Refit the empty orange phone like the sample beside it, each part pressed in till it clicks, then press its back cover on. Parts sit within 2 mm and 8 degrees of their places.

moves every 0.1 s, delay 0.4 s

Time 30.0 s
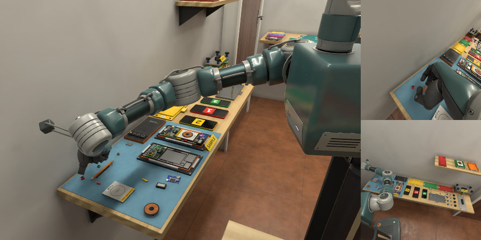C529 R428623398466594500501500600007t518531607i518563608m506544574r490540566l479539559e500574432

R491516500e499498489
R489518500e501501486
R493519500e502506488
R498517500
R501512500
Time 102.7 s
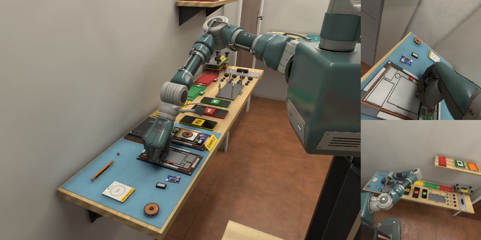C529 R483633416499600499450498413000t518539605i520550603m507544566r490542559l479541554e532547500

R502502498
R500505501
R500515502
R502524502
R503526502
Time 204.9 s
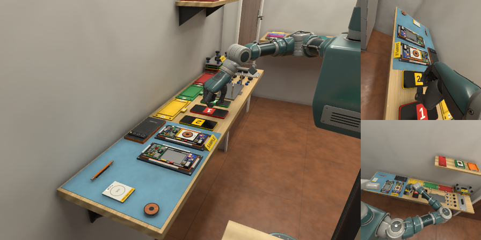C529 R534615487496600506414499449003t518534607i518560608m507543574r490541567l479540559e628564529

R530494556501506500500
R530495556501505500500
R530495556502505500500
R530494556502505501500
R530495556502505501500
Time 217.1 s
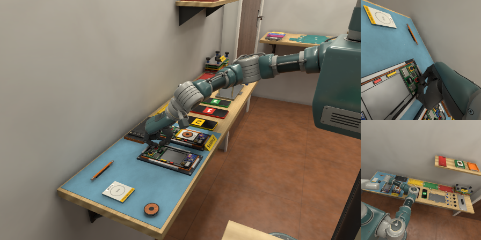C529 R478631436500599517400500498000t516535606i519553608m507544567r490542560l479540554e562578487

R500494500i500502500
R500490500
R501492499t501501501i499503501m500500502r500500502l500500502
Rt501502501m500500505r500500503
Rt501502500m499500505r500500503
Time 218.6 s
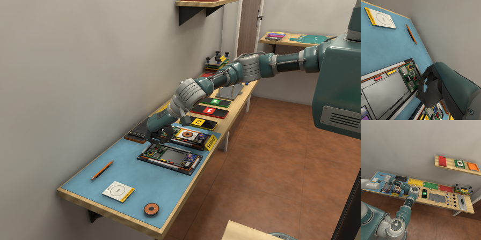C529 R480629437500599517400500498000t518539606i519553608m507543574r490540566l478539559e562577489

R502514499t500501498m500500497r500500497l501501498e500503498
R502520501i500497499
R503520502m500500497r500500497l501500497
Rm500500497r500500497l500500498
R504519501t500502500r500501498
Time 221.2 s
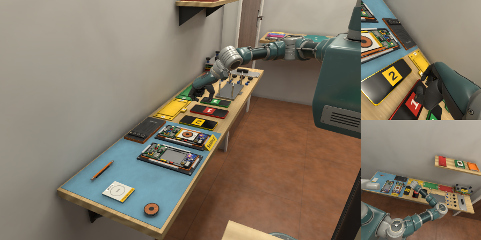C529 R521618500502599511402500518007t518531606i518563608m506543574r490540566l479539560e618568528

R536490556498505500500e541487495
R536491555498505500500e535490494
R536492555498505500500e529491494
R535492555499505501500
R536492555499505501500
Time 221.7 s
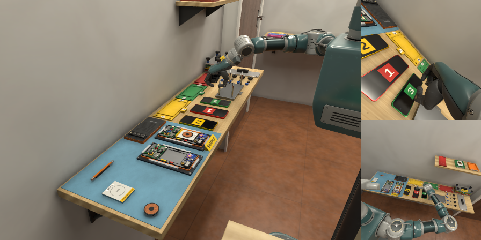C529 R542613532502600507404500528007t518531606i518563608m506543574r490540566l479539560e644562528

R536494555499505500500
R536495555499505500500
R535494554499506501500
R536497554499506501500
R536511555499505501500
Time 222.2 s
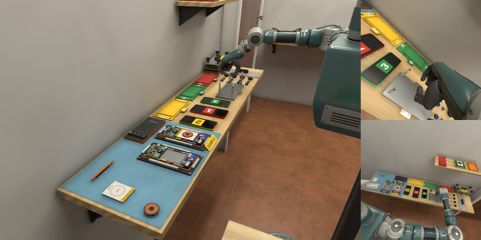C529 R561609561502600504407500537007t518531606i518563608m506543574r490540566l479539560e659558525

R535527553499504501500
R528537543499504501500e483511505
R520537531500503500500e482511504
R511524515e487508503
R504508504501501500500
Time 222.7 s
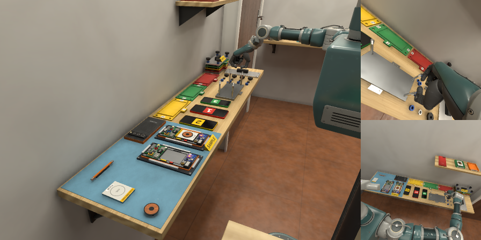C529 R579611590501600501411500545007t518531606i518563608m506543574r490540566l479539560e661558524

hold
hold
hold
hold
R499499497
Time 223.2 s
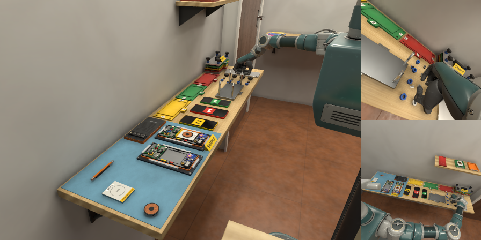C529 R587624602500600500413500549007t518531606i518563608m506543574r490540566l479539560e655562526

hold
hold
hold
R500511498e496511501
R499523498e493514502
R499529498
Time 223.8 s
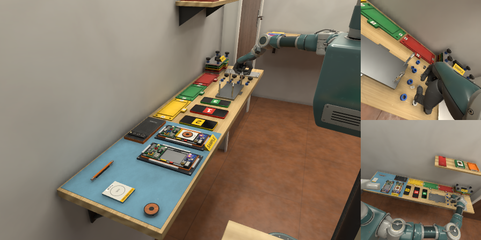C529 R587623602500600500413500549007t518531606i518563608m506543574r490540566l479539560e656562526

R499523499500500500500
R500516498
R500509498
hold
hold
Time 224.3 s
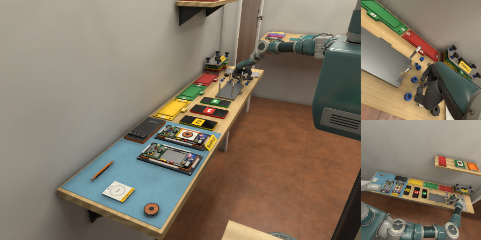C529 R586633602500600500413500549007t518531606i518563608m506543574r490540566l479539560e654566526

hold
R500499498t500503499i500497499m500500499r500500499l500500499
R500496498t501506498i501495498m500500497r500500497l500500497
Rt500507498i501494498l501500497
Rm500500497r500500497
Rt499496502i499502502m500500499r500500499
Rt500499502i500498502m500500504r500500503l500500503
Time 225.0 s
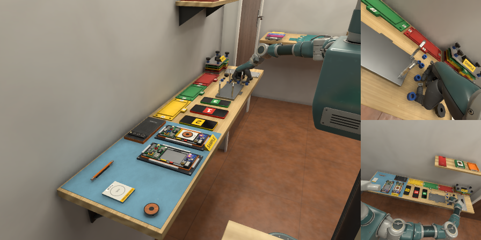C529 R586636602500600500413500549005t518532606i518562607m506543573r490540566l479539559e653568526

Rt500500502i500498502
Ri500496501
R500499498t500503501
Ri500501500
hold
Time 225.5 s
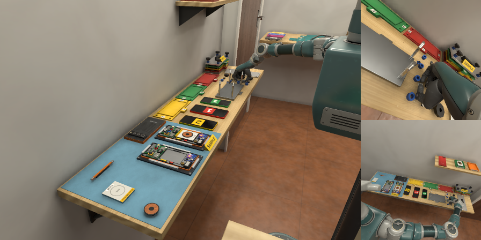C529 R586635602500600500413500549001t517535605i518559607m506543571r490540563l479539557e653567526

Rt500503500i500500499
R501500498
R501498498t500503501
R502493498t500498500i500498499
R501489498t501501499i501496498m500500498r500500499l500500499
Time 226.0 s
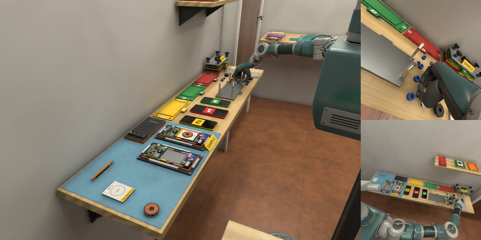C529 R586635601500600500413500549000t518539606i518557608m506543575r490540566l479539560e653567526

R500491498t501504497i501494497m500500497r500500497l500500497
Ri501494497m500500497l501500497
Rm500500497r500500497
Rt500504498m500500497r500500497l501501497
Ri500497499l500500498
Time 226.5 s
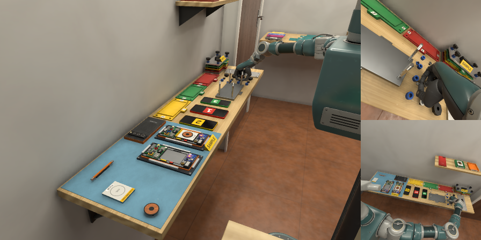C529 R587632601500600500413500549000t518541605i519555607m506543573r490540566l479539559e654566526

R500499499t500500499i500500499m500500501r499500500l501500500
R500501499t500494501i499505501r499501503l500500502
R499503499t500491502i499507502m500500505l500500502
R499505499t500492501m500500502r500501503l500500502
R499506499m500500502r500500502l500500502
R500507499i500502500m500500501r500500502
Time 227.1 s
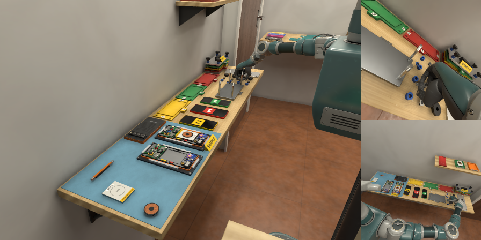C529 R587632601500600500413500549000t518542605i519553606m507543569r491540561l479539555e654566526

R500505499l500500502
R500502498
R500501498
hold
Ri499500501
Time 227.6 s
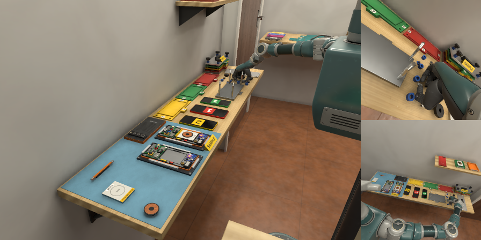C529 R586635602500600500413500549004t518533606i518561608m507543573r490540565l479539558e653568526

hold
R500500498t500503501i500497501
R500498498t500505501i501496501
R501497498500500500500t500504500i501495500
R501497498i501495500
Rt500499500i500497500
Rt500499499i500498499l500500499
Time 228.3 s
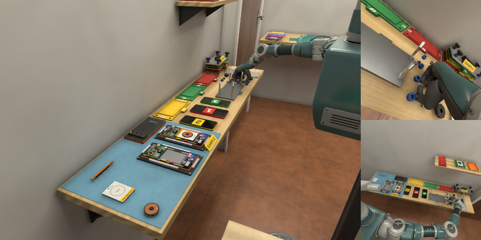C529 R586636602500600500413500549002t518534606i518559608m507543574r490541566l479539560e653568526

Rt500503497i500497497m500500497r500500497l500500498
Rt501505496i501496496l501500497
Ri501496497m500500497r500500497
R500498498t501506498i501495498m500500497r500500497l501501497
R500496498m500500497
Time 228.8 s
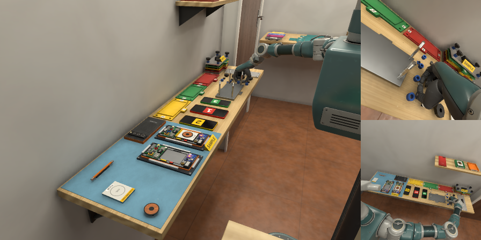C529 R586635602500600500413500549000t518536607i519555608m507543574r490541566l478539560e653568526

R500491498m500500497r500500497l500500498
R501488499i501494497m500500497r500500497l500500498
R501491499
Rt500506497m500500497r500501497l500501498
hold
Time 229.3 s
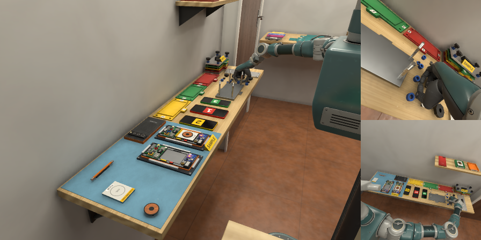C529 R586634602500600500413500549000t518537606i519555608m507543569r490541561l479540555e653567526

hold
R500495498m500501498r500501499l500501499
R499487496
R493466487
R486448477i501493496m500501499r500501499l500500499
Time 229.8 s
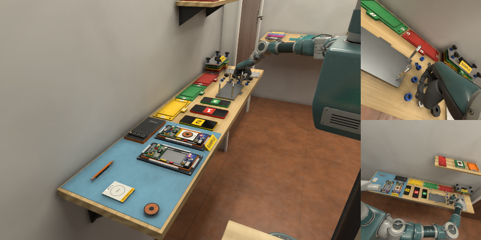C529 R586632602500600500413500549000t518537606i519555608m507543565r490541557l478541552e654566526

R483449472
R482462471
R482470471
R481473470500500500500
R475485461
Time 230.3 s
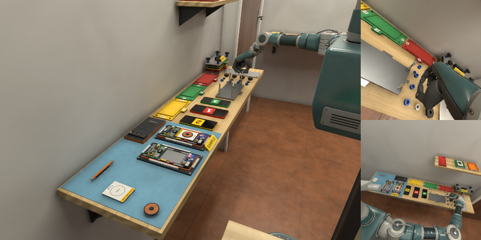C529 R582617596500600500413499549000t518537606i519555608m507545563r490542556l478542551e658562525

R468498450e499497501
R464507444
R463507444500500500500
R464508444
R464507445
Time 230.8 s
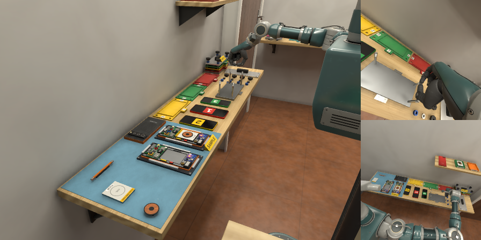C529 R571605579500600500413499549000t518537606i519555608m507545562r490543556l478542551e662559524

R464507445
R464507444e470504507
R464508444
R464508445
R464509444
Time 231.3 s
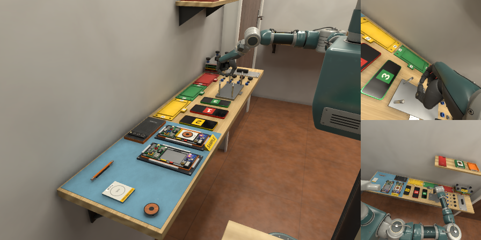C529 R552609551500600501413499549000t518537606i519555608m507545562r490543556l478542551e656560526

R464509444
R464508444
R464508444e448509495
R464508444e445507491
R464508445
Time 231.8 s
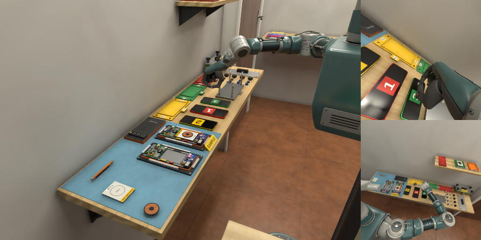C529 R532614523500600500413500549000t518537606i519555608m507545562r490543556l478542551e638564529

R464508445
R464509444
R464509444e445509472
R465509444e447507468
R465508445e449507464
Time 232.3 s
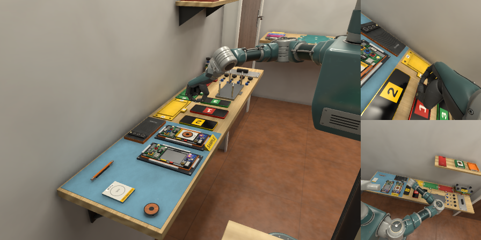C529 R513618494500600500413500548000t518537606i519555608m507545562r490543556l478542551e610569526

R465509444e452508460
R464508445500500500500t500505498e455507456
R464508444e458505452
R465509444e461504448
R466508446e466503447
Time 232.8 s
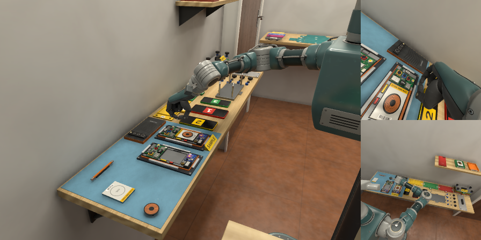C529 R494623466500600500413500548000t518537606i519555608m507545562r490543556l478542551e581574511

R472506456e475502454
R480504468
R490502484
hold
R501500500
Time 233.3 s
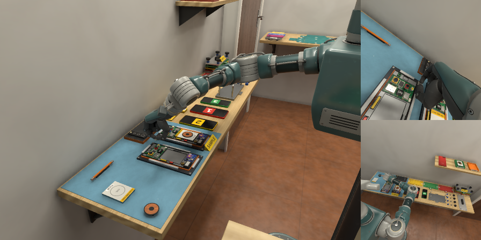C529 R475628438500600500413500548000t518537606i519554608m507545562r490543556l478542551e560577486

hold
hold
hold
R501499501
R502500501
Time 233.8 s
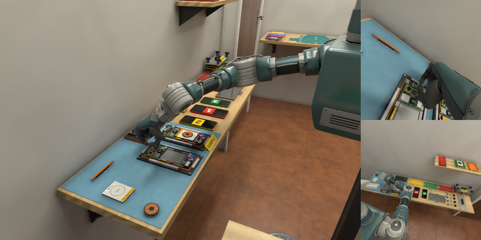C529 R471629432500600500413500549000t518536606i519554608m507545562r490543556l478542551e555577476

hold
hold
hold
R500503500
R499507500
